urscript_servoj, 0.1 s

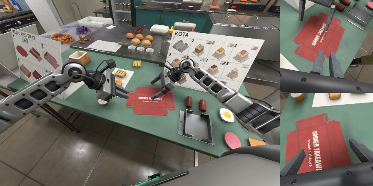R joints 28 44 -28 94 -96 73 -51, 474 -190 42, 18 65 -74, 95 -30 -3, 110. L joints 59 31 -66 105 -95 64 -33, 412 -32 118, -1 -69 -73, -100 8 -5, 15. Torso joints 474. Base. Head -15 49. Camera 115 -20 463, 63 -16 -76, -25 -97 0
servoj([0.4806, 0.7704, -0.4846, 1.6461, -1.6772, 1.2777, -0.8840]) # right
rq_move(0) # right
servoj([1.0216, 0.5399, -1.1466, 1.8276, -1.6605, 1.1100, -0.5724]) # left
rq_move(220) # left
set_torso([0.474])
set_base([0.000, 0.000, 0.0000])
set_head([-0.2555, 0.8600])

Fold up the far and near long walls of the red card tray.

servoj([0.4805, 0.7700, -0.4843, 1.6449, -1.6759, 1.2778, -0.8854]) # right
servoj([1.0209, 0.3907, -1.1829, 1.6427, -1.6536, 1.0921, -0.7126]) # left
rq_move(234) # left
set_base([0.000, 0.000, -0.0002])
set_head([-0.2541, 0.8595])
